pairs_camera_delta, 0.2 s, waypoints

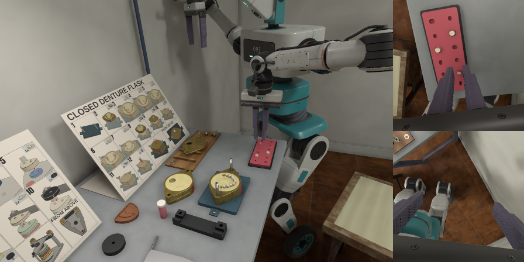R 4 -405 1122, 9 88 46, -41 -39 83, 128. L 229 16 876, 9 88 46, -91 -11 39, 17. Base. Camera 497, -9 -88 -46

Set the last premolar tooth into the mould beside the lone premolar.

R: position x=+0 y=+0 z=+0 | L: position x=+4 y=+14 z=+11 rotation rx=+0.5 ry=-0.4 rz=-0.3 | base forward=+0 left=+0 turn_left=+0.0
